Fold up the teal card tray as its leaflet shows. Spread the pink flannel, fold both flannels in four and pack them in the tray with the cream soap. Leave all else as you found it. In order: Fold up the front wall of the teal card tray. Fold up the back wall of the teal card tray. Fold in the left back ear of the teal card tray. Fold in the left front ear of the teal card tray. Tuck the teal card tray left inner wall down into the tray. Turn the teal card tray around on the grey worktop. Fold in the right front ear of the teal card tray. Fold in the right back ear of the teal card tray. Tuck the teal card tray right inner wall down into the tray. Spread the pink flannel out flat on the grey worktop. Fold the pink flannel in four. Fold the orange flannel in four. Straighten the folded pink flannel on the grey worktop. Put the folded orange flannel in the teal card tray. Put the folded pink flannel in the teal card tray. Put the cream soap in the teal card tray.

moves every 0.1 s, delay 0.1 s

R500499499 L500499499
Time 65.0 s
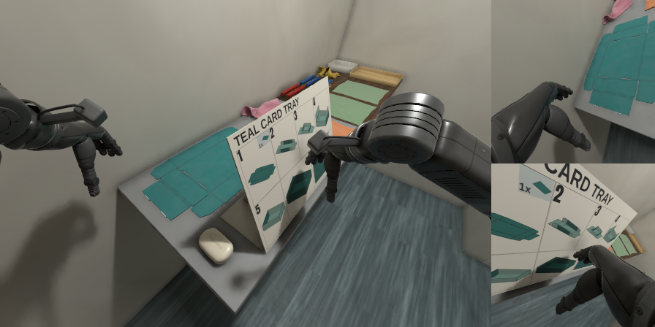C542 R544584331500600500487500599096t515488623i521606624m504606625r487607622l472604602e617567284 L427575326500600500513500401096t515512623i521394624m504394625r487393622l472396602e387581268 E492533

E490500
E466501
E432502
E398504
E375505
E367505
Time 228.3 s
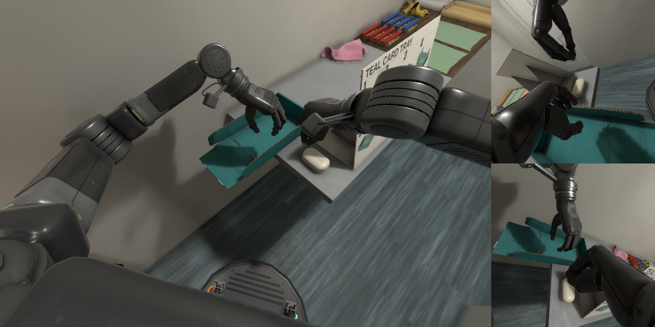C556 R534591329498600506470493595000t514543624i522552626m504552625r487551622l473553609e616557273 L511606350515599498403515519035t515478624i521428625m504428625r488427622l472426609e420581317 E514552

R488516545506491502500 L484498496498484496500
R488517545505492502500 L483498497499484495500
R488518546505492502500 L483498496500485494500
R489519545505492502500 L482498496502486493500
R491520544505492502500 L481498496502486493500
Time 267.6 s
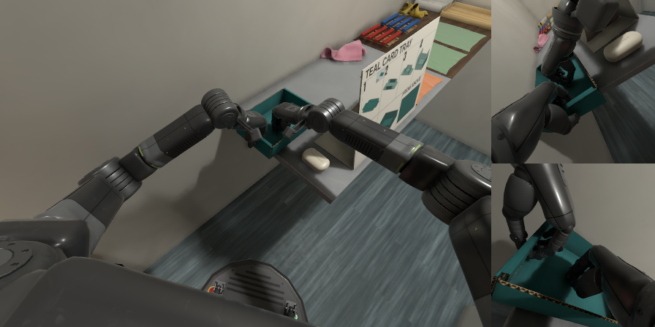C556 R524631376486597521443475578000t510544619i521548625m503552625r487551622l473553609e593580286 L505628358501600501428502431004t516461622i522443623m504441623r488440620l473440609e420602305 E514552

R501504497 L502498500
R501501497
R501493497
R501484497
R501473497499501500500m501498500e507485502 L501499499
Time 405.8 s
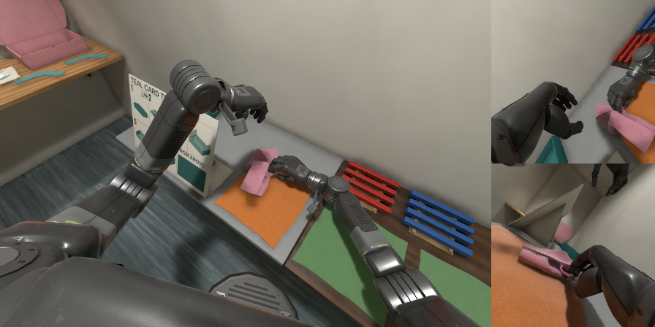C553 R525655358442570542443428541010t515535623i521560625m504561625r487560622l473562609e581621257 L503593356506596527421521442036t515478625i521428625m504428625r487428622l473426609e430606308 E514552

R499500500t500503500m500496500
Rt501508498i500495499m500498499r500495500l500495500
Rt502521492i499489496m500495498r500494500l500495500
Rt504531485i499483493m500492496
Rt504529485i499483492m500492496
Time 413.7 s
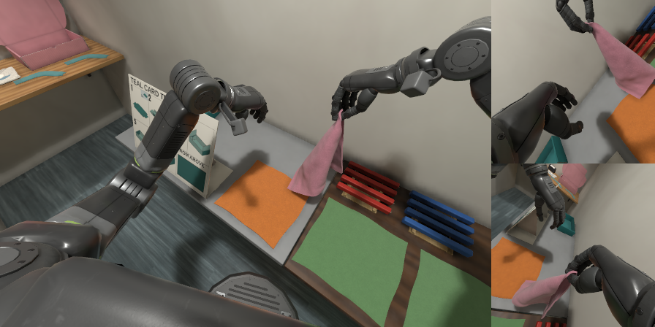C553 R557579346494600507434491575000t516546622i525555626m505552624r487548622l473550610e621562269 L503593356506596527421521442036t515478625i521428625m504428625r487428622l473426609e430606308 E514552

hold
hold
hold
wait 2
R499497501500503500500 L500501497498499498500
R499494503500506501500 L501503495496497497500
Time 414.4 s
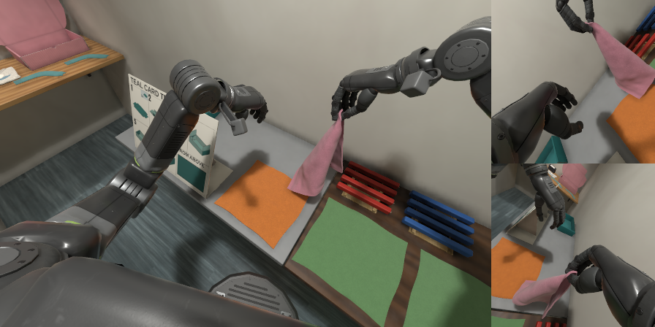C553 R557579346494600507434491575000t516546622i525555626m505552624r487548622l473550610e621562269 L503593356506596527421521442036t515478625i521428625m504428625r487428622l473426609e430606308 E514552

R499490505500511503500 L502505492494495495500
R500488507500514504500 L502506491493493494500r500499500l499499500
R500488508501516504500 L502507490492492493500
R500490509501515503500 L503508490492492493500
R499493508501516503500 L503508490492492493500
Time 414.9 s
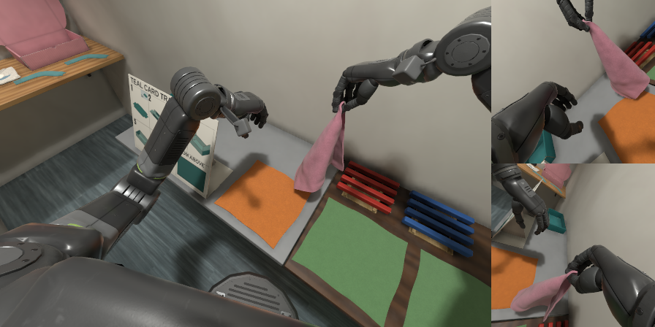C553 R557575348491599508447489584000t516546622i525555626m505552624r487548622l473550610e620561270 L504595353511598519427521435036t515478625i521428625m504428625r487428622l473426609e432609305 E514552

R499495508501516503500 L503508491492492493500t500501500i500499500
R499497507502516503500 L503507491492492493500
R499498507502515503500 L503508491492492493500
R498499506502515503500 L503508492492493494500
R498499506503516503500 L503508492492493493500
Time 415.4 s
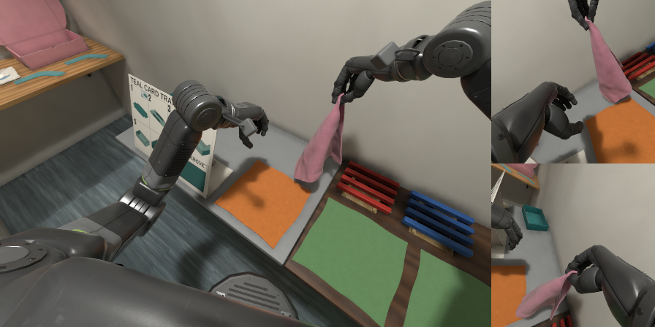C553 R557573353488598513474484595000t516546622i525555626m505552625r487548622l473550609e619560272 L506600348522597507441519422037t515479625i521427625m504428625r487427622l472425609e434615300 E514552

R497499506503516503500 L503508493491492493500
R498499506503516503500 L503508494492492493500
R497499506502515503500 L503508494492492494500
R497499506502515503500 L503508494492493493500
R497499506503515503500e492499509 L503508495493493492500
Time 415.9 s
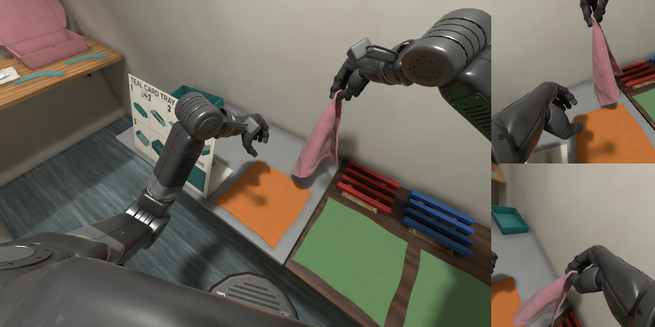C553 R556573357487597520501480598000t515546622i525554626m505553625r487548622l473550610e617561275 L508604344533594497453513413037t515479625i521427625m504428625r487427622l472425609e437620294 E514552

R498499506503516503500e492498509 L504508496494493491500
R497498506503516502500 L504508495496493490500
R497499506502516503500 L503509495496493490500e496510480
R497499506502516503500 L503508495497493489500e489508482
R497499505502516503500 L503509496496493489500e491508482
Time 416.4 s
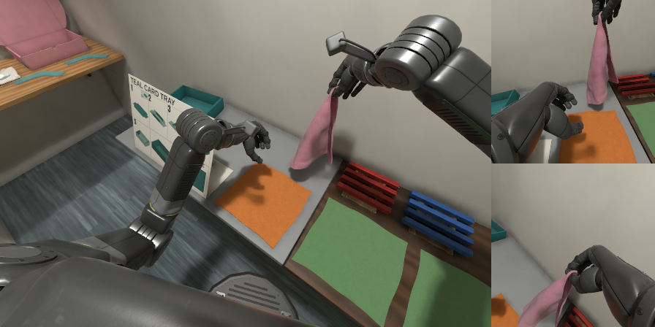C553 R555573361488595528527476593000t515547622i525554625m505553625r487548622l473550609e613561279 L511609342548588492466510407037t515479625i521427625m504428625r487427622l472425609e439625285 E514552

R496499505503515502500 L503509496497493489500e498510477
R496499505503515502500 L503508496497493489500e502510476
R498499505502516503500 L504508496497493489500e496507478
R497499505502516503500 L504508496496493489500e491504482
R497499505502516503500 L504509497496493490500e493504481
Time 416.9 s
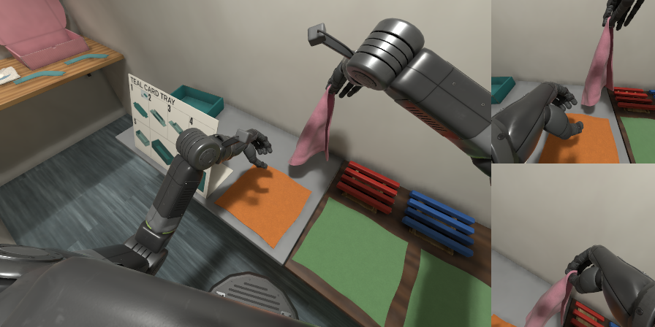C553 R554573364492594534552475582000t515547622i525554625m505553625r487548622l473550610e606561285 L514612341564577494479510403037t515479625i521427625m504428625r487427622l472425609e437629275 E514552

R496499504503516503500 L504509497497493489500e493504481
R497499504503516503500 L504509497497493489500e493504482
R497500504503516502500 L504509497497493489500e495504482
R496502504503515502500 L504509498496493489500e496503483
R496504503504515502500 L505509498496493489500e496502484
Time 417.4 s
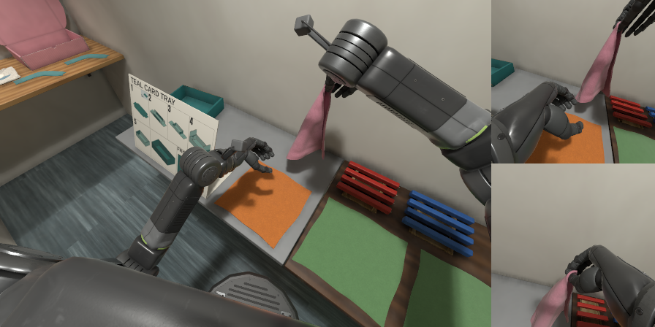C553 R553573367497592539573475564000t515547622i525554625m505554625r487548622l473550610e598561291 L516617340577564498492507401037t515479625i521427625m504428625r487427622l472425609e433631267 E514552

R497507503504515502500 L505509499497493489500e499502483
R497509503504515502500 L505508499497493490500e500502484
R497509502504513502500 L504507500497494491500e500502488
R498506501503510501500 L503504499498496493500e498501493
R499503500 L502503499e499501496
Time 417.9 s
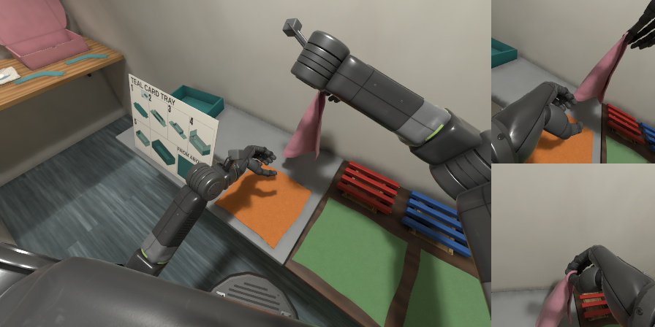C553 R551577370504589545587475542000t514547621i525554625m505554625r487548622l473550610e590564295 L519621340587550504504501400037t515479625i521427625m504428625r487427622l472425609e432632259 E514552

Le500500499
hold
hold
hold
hold
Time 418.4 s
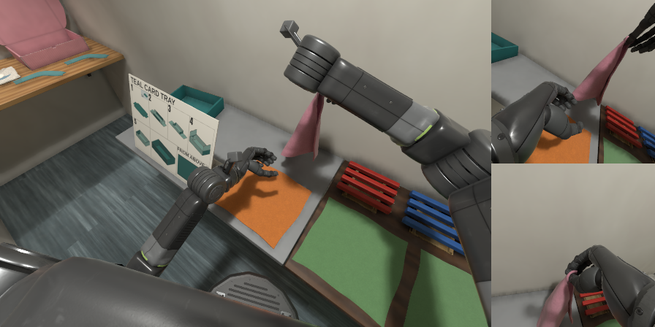C553 R551578370506589546589474538000t514547621i525554625m505554625r487548622l473550610e589564296 L520621340588547505506500400037t515479625i521427625m504428625r487427622l472425609e432632258 E514552

R501499499
R502499499
hold
hold
hold
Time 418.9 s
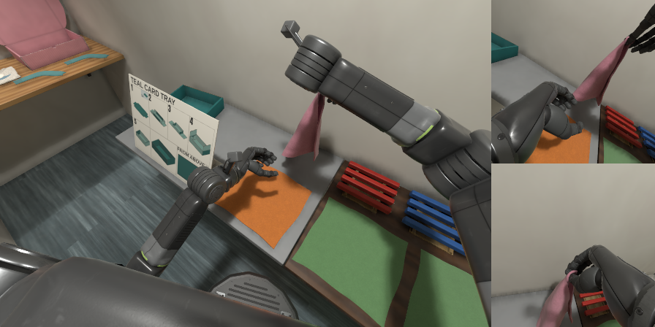C553 R552578370506589546589474538000t514547621i525554625m505554625r487548622l473550610e589564296 L520621340588547505506500400037t515479625i521427625m504428625r487427622l472425609e432632258 E514552

hold
hold
hold
hold
hold
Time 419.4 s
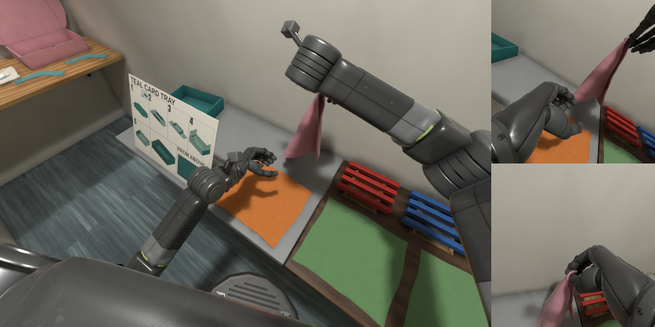C553 R552578370506589546589474538000t514547621i525554625m505554625r487548622l473550610e589564296 L520621340588547505506500400037t515479625i521427625m504428625r487427622l472425609e432632258 E514552

hold
hold
hold
hold
hold
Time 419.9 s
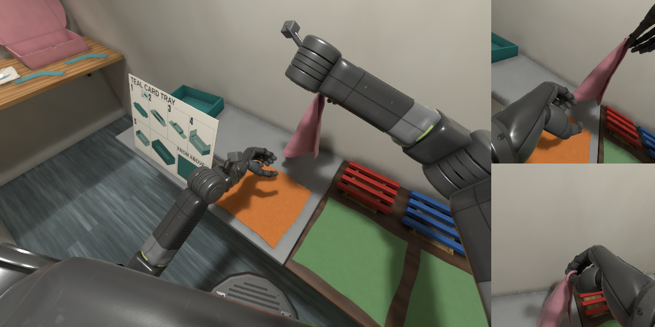C553 R552578370506589546589474538000t514547621i525554625m505554625r487548622l473550610e589564296 L520621340588547505506500400037t515479625i521427625m504428625r487427622l472425609e432632258 E514552

hold
L504500501500497499500e505501497
L510502502501495497500i500501500e511502494
L517504504502491495500e520504488
L520506506502489493500t500499500m500501500r500501500l500501500e528504484
L523507506502487492500e535504481
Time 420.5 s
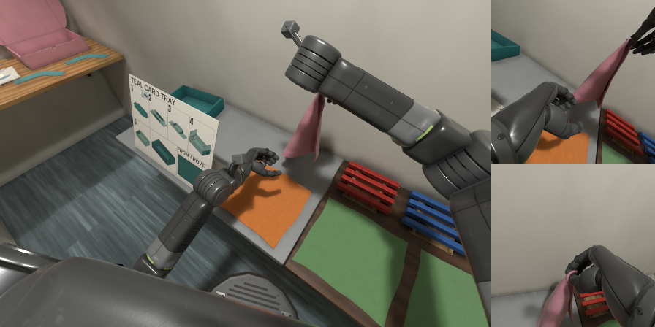C553 R552578370506589546589474538000t514547621i525554625m505554625r487548622l473550610e589564296 L523622342589544511512501401037t515479625i521428625m504428625r487427622l472425609e436633256 E514552

L522506506502488493500e533502483
L515503503502492496500e512501498
Le488499515
Le471497527
Le468494531
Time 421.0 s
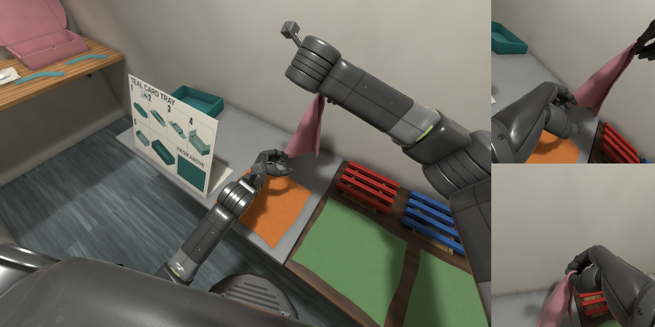C553 R552578370506589546589474538000t514547621i525554625m505554625r487548622l473550610e588564296 L531625345590535526527502404035t515478625i521428625m504428625r487428622l472426609e444634254 E514552

Le469491534
Le471489535
Le473487537
Le475484538
L505501501500497498500i500501500e490490525
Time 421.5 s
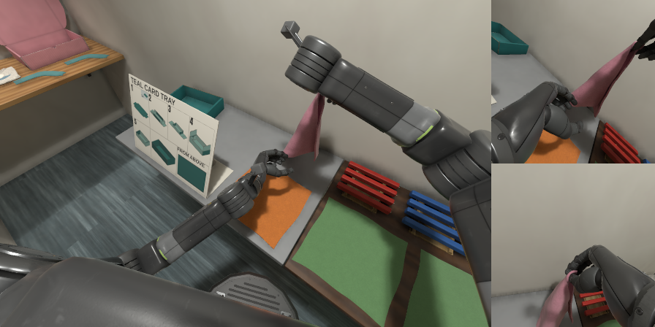C553 R552578370506589546589474538000t514547621i525554625m505554625r487548622l473550610e589564296 L531625345590535526527502404035t515478625i521428625m504428625r487428622l472426609e430629269 E514552

L513503504501493495500e516502502
L521506505502489493500t500499500m500501500r500501500l500501500e538513482
L525506506503487493500
L525507506503487493500t501497499i500502500
L524507506502487493500t500499500i500501500
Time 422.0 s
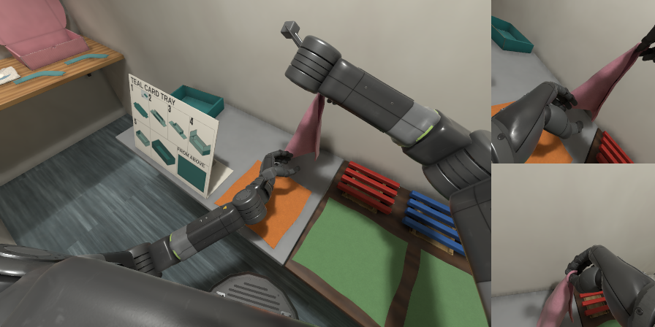C553 R552578370506589546589474538000t514547621i525554625m505554625r487548622l473550610e589564296 L537627348588528538539502408034t515478625i521429625m504429625r487429622l472427609e438631270 E514552

L520507506502488493500m500501500r500501500l500501500
L517505504502491495500e532500492
L511502502501494496500e518498500
hold
L500499500
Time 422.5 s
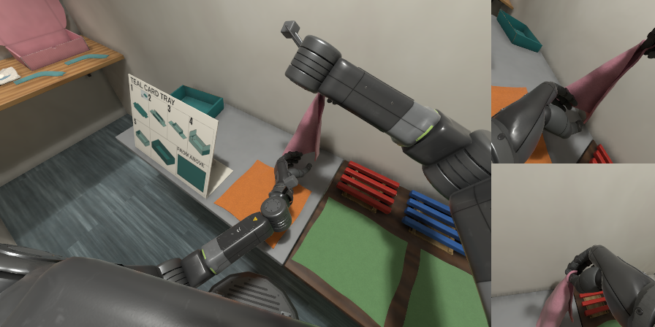C553 R552578370506589546589474538000t514547621i525554625m505554625r487548622l473550610e589564296 L547629351583518553554500416032t515477625i521430625m504430625r487430622l472427609e456632263 E514552

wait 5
L499498499
hold
hold
L499499499
hold
L500499499
L504499500e502499505
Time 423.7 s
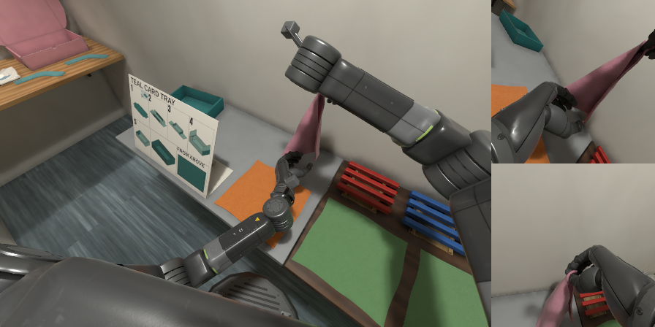C553 R552578370506589546589474538000t514547621i525554625m505554625r487548622l473550609e589564296 L547629351582517554555499416032t515477625i521430625m504430625r487430622l472427609e456632263 E514552

L510499500e505498509
L513499502e507497513
L514499503t500499500r500501500l500502500e509496514
L513500506i500501500m500501500l500501500e508495515
L512500507t500497500i500503500m500502500r500503500l500503500e508494515
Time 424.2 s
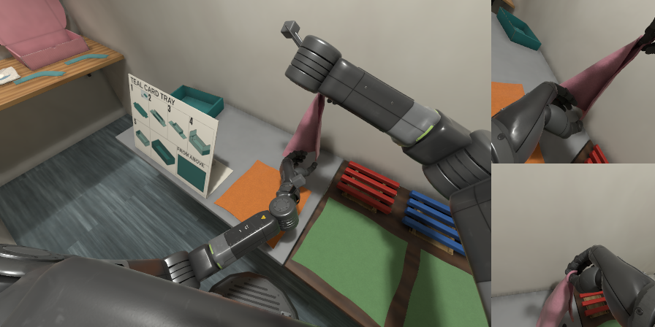C553 R552578370506589546589474538000t514547621i525554625m505554625r487548622l473550610e589564296 L551629352582517554555499417032t515476625i521430625m504430625r487430622l472428609e459631267 E514552

L510500508t500495499m500501500r500505500l500505500e507494516
L508499508t501487497i499506499m500503500r500505500l500505500e505494515
L506499507t500497500i500503500m500504500r500503500l500503500e503495514
L503499506t501491498i500506499m500503500r500503500l500503500e501496513
Lt502481493i500512496m501506498r500503500l500503500e498497512
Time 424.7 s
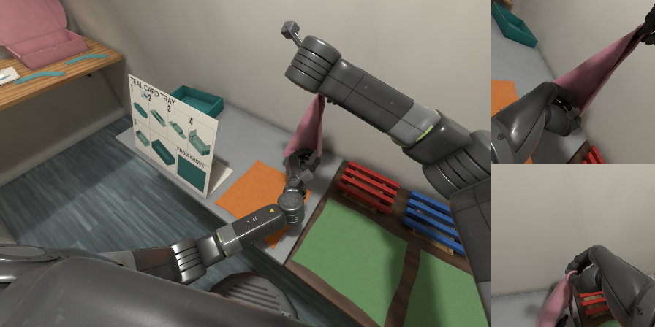C553 R552578370506589546589474538000t514547621i525554625m505554625r487548622l473550610e589564296 L556630356582517554555500416018t516467623i521436625m504434625r487436622l472433609e462628274 E514552

L499498502t504469486i499518494m501508497r500504500l500504500
Lt503476489m500508497l500503500
Lt502485493i499511496r500503500l500503500
Lt502493497i499510496m500503499r500503500l500503500
Lt502488494i499514495m500505499r500504500l500503500
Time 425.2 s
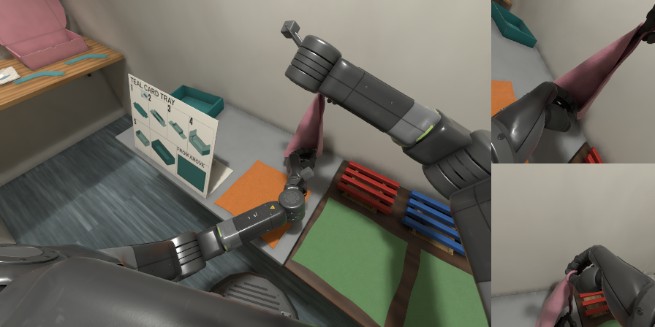C553 R552578370506589546589474538000t514547621i525554625m505554625r487548622l473550610e589564296 L557630358582517554555499416000t516449617i521443624m504442623r487440622l472438609e461627278 E514552

Lt503487494l500503500
Lt503486493i500515494m500505499
Lt503485493i500516494m501505499r500502500l500503500
L499499499i500517493m501505499r500502500
Lt503485492r500503500l500503500
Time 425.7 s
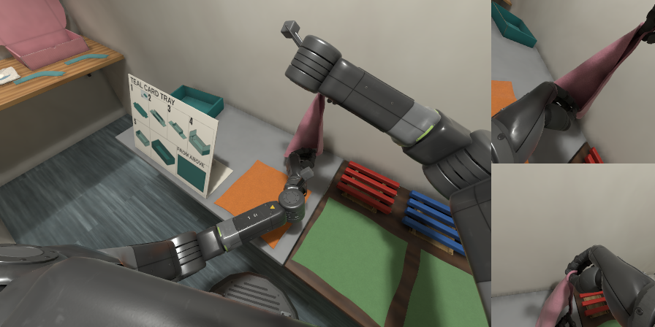C553 R552578370506589546589474538000t514547621i525554625m505554625r487548622l473550610e589564296 L556630358582517554555499416000t516448618i521443624m504446622r487444622l472442610e461627278 E514552

Lt503484491i498518493m500504499r500503500
Ll500502500
Li498517493
Lt504484491i501519492r500501500l500501500
Lt501510506i502505500m500501502r500505500l500505500
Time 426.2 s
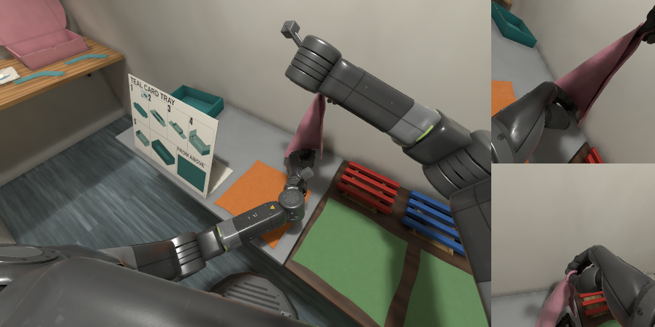C553 R552578370506589546589474538000t514547621i525554625m505554625r487548622l473550610e589564296 L556630358582517554555499416000t514447618i519443625m504447623r487448622l472446610e461627278 E514552

hold
Lt500509506i498505500m500502502
Lt500505504i499508499m500504501
Lt500503502i500509498m500505500
Lt500501501m500503499
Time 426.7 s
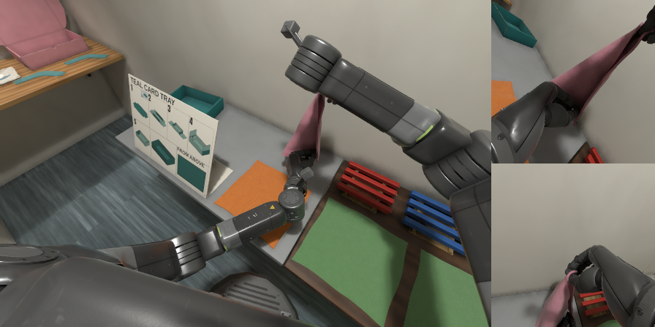C553 R552578370506589546589474538000t514547621i525554625m505554625r487548622l473550610e589564296 L556630358582517554555499416000t515451623i522444627m504449626r487453622l472451610e461627278 E514552

Lt502490495i498514495m501505497
Lt503477488i497520492m501508495
Lt505470483i496524489m501510494
hold
hold
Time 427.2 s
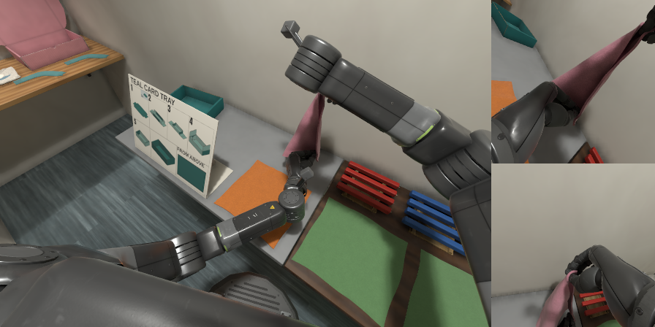C553 R552578370506589546589474538000t514547621i525554625m505554625r487548622l473550610e589564296 L556630358582517554555499416000t513450622i520447626m503452625r487453622l473451610e461627278 E514552

hold
hold
Lt506474485
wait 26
L496499497
L495499496
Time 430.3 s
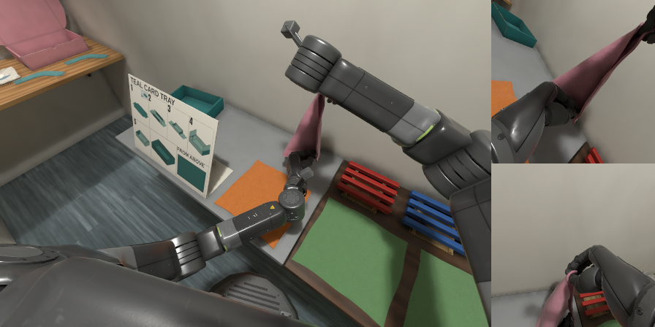C553 R552578370506589546589474538000t514547621i525554625m505554625r487548622l473550610e589564296 L556630358582517554555499416000t513446621i522449626m502452625r487453622l473451610e461627278 E514552

hold
hold
hold
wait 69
L496499497t506477486i496521490
L493499494t505485492i497516493m503506496r500499500l500499500
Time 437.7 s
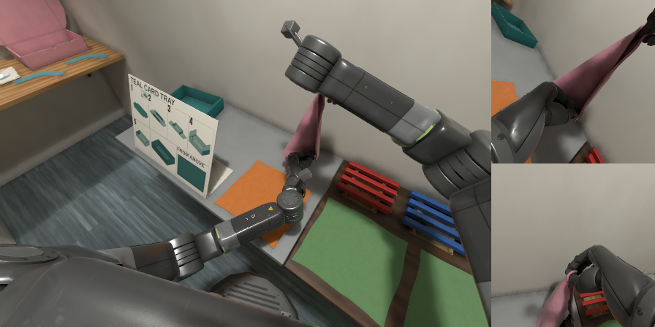C553 R552578370506589546589474538000t514547621i525554625m505554625r487548622l473550610e589564296 L555630357582517554555499416000t513445621i522449626m502452625r487453622l473451610e460628277 E514552

L489499491t503504500i498504498m502499499r500497499l498493501
L489498489t502511503i498500499m501497500r500495500l499495500
L490498488t500518504i498494500m500491501r500492500l500490500
L493498487t501513504i499499500m500496501r500496501l501498499
L496498488t501518504i500495500m500491501r500492500l501494499
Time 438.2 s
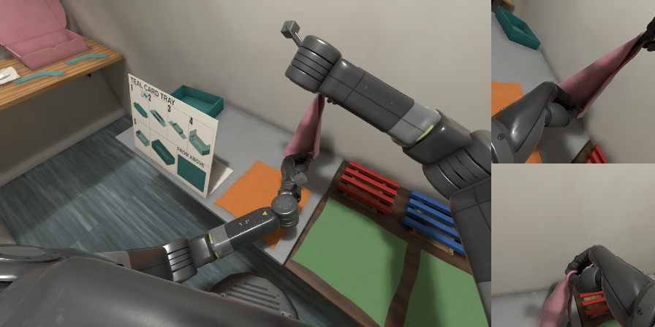C553 R552578370506589546589474538000t514547621i525554625m505554625r487548622l473550610e589564296 L551630353582517554555499416000t514448620i522446626m504450625r488448621l472444610e456629274 E514552

L499499490t500515504i500498500m500494501r500498500l500500499
Lt500521504i501492500m500489501r500493500l500494500
L500498497t500517501i499489500m500488500r500490500l500491500
Lt500517500i499484500m500485500r500489500l500487501
L499499499t500515500i499486500m500486500r500486500l500488500
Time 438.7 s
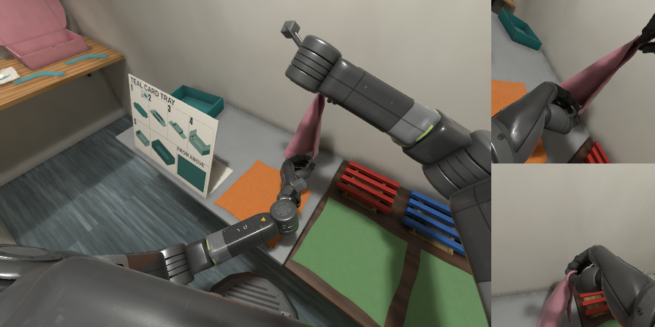C553 R552578370506589546589474538000t514547621i525554625m505554625r487548622l473550610e589564296 L551629349582517554555499416014t515467624i523438626m504439625r487438622l472437609e455630271 E514552

Lt500509500i499492499l500490500
hold
hold
hold
hold
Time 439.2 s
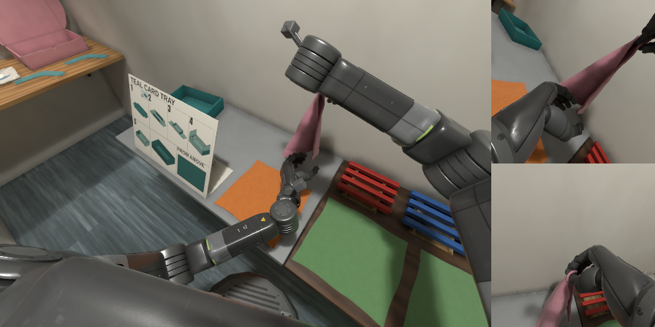C553 R552578370506589546589474538000t514547621i525554625m505554625r487548622l473550610e589564296 L551629349582517554555499416041t514481624i521425625m504425625r487425622l473423609e455630271 E514552

hold
hold
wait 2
L501499501
L503499504
L506499507
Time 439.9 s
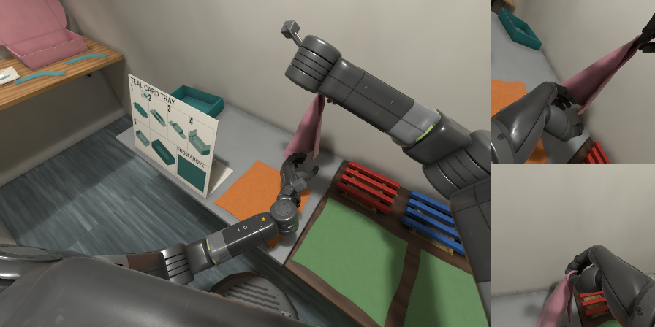C553 R552578370506589546589474538000t514547621i525554625m505554625r487548622l473550610e589564296 L551629350582517554555499416042t514482624i521425625m504425625r487425622l473422609e455630271 E514552

L508499509
L509499510
L509500510e509495511
L507500508e506494513
L506499507e504494514
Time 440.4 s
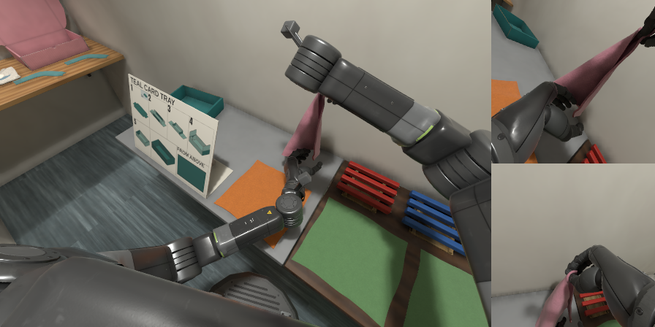C553 R552578370506589546589474538000t514547621i525554625m505554625r487548622l473550610e589564296 L555630355582517554555500416042t515482624i521425625m504425625r487425622l473422609e459629275 E514552

L504499505e502495512
Le500497510
L500499500
hold
hold
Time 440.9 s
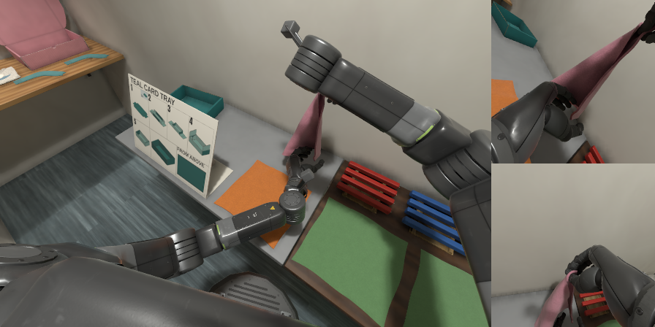C553 R552578370506589546589474538000t514547621i525554625m505554625r487548622l473550609e589564296 L557630356582517554555499416042t515482624i521425625m504425625r487424622l473422609e460627280 E514552

Lr500504500l500504500
Lt501491500i500503500m500502500r500505500l500505500
Lt500498500i500501500r500502500l500502500
Lt501495500i500502500r500503500l500503500
Lt501484497i500509499m500506499r500504500l500504500
Lt500498500i500501500m500501500r500501500l500502500
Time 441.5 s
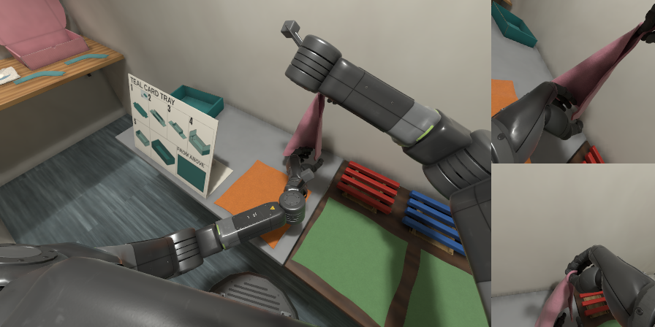C553 R552578370506589546589474538000t514547621i525554625m505554625r487548622l473550610e589564296 L557630356582517554555499416035t515477624i521427625m504427625r487429622l473427609e460627280 E514552

Lt500491498i500505499m500503499r500503500l500503500
L500499500t499505502i500498501m500499501r500501500l500501500
L500499501t500494499i500504500m500502500r500504500l500503500
L500499502t500504502i500499501m500500501r500502500
Lt500502501i500503500m500504500r500501500
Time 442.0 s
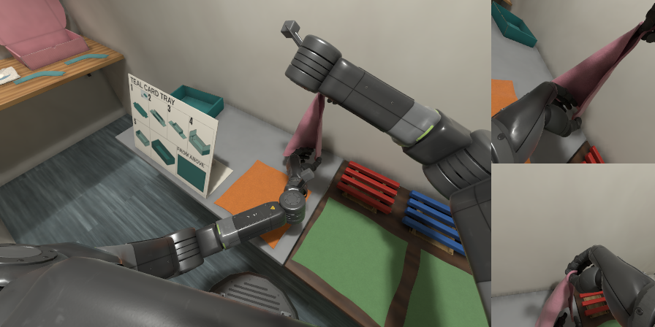C553 R552578370506589546589474538000t514547621i525554625m505554625r487548622l473550610e589564296 L557630357582517554555500416022t515469623i521432625m504430625r487433622l473431609e460626280 E514552

Lt501492498i500505499m500503499r500502500l500502500
Lt500502500i500502500m500502500r500499500l499500500
Lt500497500i500503500m500504500r500505500l500505500
Li500502501r500505500l500505500
Li500504500m500504500l500505500
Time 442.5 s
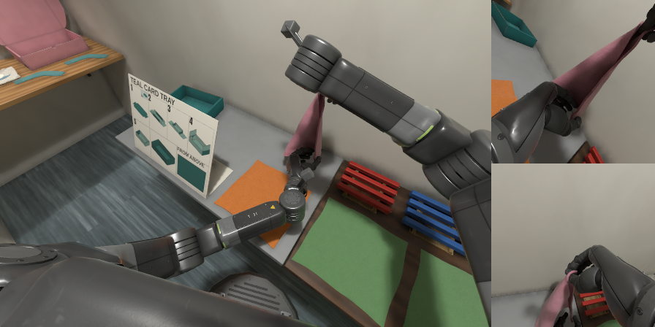C553 R552578370506589546589474538000t514547621i525554625m505554625r487548622l473550610e589564296 L557630357582517554555499416018t515468624i521436625m504435625r487436622l472435609e460626280 E514552

Lt500497500i500504500m500504500r500506500l500505500
Lt500497500i500505500m500504500r500505500l500505500
Li500504500m500504500r500506500l500505500
Lt500497500i500505500m500504500r500506500l500505500
Lt499497500i500505500m500504500r500506500l500505500
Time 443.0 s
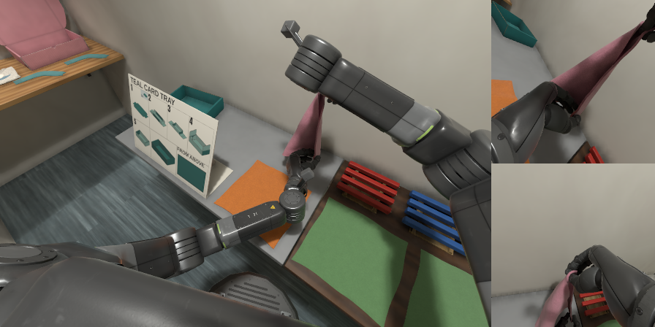C553 R552578370506589546589474538000t514547621i525554625m505554625r487548622l473550610e589564296 L557630357582517554555499416008t516464624i521442625m504441625r487445622l472442609e460626280 E514552

Lt499497500i500505500m500505500r500506500l500505500
Lt500497500i500505500m500505500r500505500l500506500
Lt500496500i500506499m500505500
Lt500495500i500507499m500505500
Lt500494500m500505500
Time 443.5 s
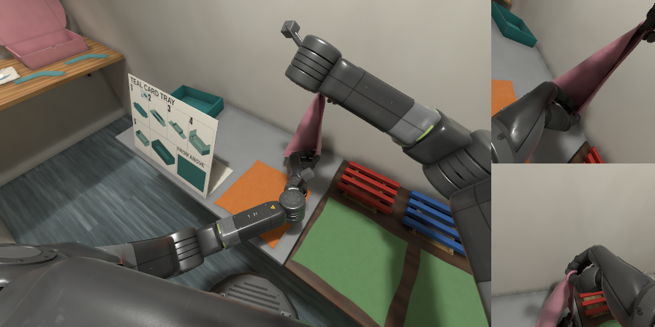C553 R552578370506589546589474538000t514547621i525554625m505554625r487548622l473550610e589564296 L557630357582517554555499416000t515463625i521447626m504448625r487452622l472450609e460626280 E514552

Lt500493499m500505500
Lt501483494i499510496m501504498
Lt503470487i498517493m501507496
Lt505460479i497522489m501510494
hold
hold
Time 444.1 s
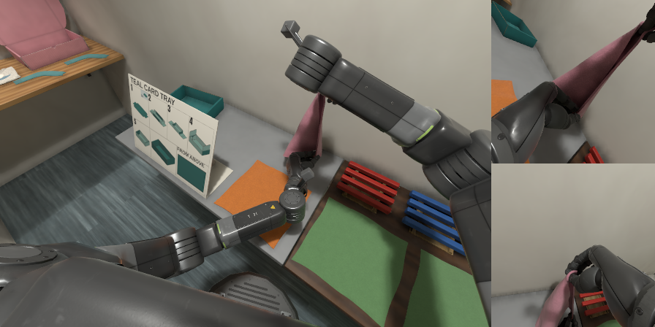C553 R552578370506589546589474538000t514547621i525554625m505554625r487548622l473550610e589564296 L557630357582517554555499416000t515461625i521449626m502452625r487453622l472451609e460626280 E514552

hold
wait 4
R502498498500499500500 L496495499499502502500
R505498496500498500500 L491492497498504504500
R509498494499497499500 L485487495497506507500
R510498492499496499500 L482484493496508508500
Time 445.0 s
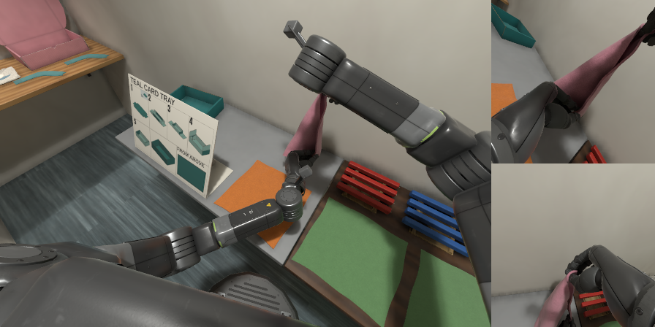C553 R553577369505589546588474540000t514547621i525554625m505554625r487548622l473550610e590564295 L555629357583521551552500415000t515460625i522448626m502453625r487453622l472451609e458626281 E514552

R512498492499495499500 L481482494496509509500
R512498492499495500500 L481482495496510510500
R512498492499495500500 L483482497496509510500e473487524
R512498492499495499500 L485482498496509510500
R511499492499495499500 L487483499497509511500
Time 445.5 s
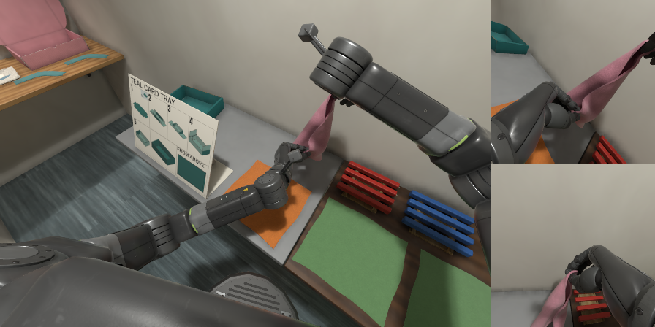C553 R559577366502589545584474547000t514547621i525554625m505554625r487548622l473550610e598565291 L546621354585538537539501408000t515460625i522449626m502453625r487453622l472451609e444624288 E514552

R510499491499495499500 L488484499499508512500
R510499491499495500500 L488483500500508513500
R510498491499495500500 L488483500500507512500
R510499492499495500500 L488482501500507512500
R508499492499494499500 L489483502500507512500
